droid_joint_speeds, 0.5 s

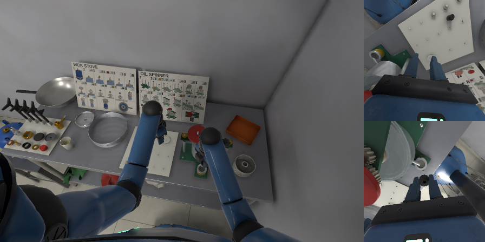R joints -27 9 98 0 -106 -104, 441 -30 175, 0 0 -100, -75 -67 0, 24. L joints -2 14 93 0 -107 -36, 517 203 187, -1 0 -100, 61 79 0, 32. Torso joints 835. Base. Camera 103 12 951, 58 10 -81, 17 -98 0

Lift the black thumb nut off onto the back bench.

[0.32, -0.28, -0.25, 0.00, 0.53, 0.82, 1.00, -0.46, 0.36, -0.14, -0.01, -0.21, -0.46, 0.66, 0.000, 0.000, 0.000, 0.000]
